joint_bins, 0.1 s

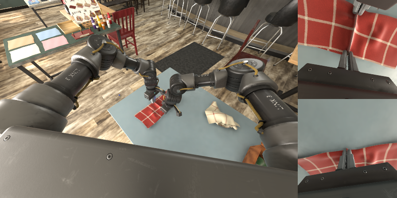R joints 81 9 -113 101 -64 -15 126, 440 -62 14, 4 6 -100, -81 59 0, 2. L joints 87 2 -124 78 -49 11 42, 512 35 16, -10 -14 -99, -81 59 0, 6. Torso joints 775. Base. Head 9 57. Camera 117 10 658, 53 8 -84, 15 -99 0

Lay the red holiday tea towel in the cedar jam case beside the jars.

129 128 129 130 127 128 130 10 129 129 129 130 127 128 129 11 128 128 128 128 128 128
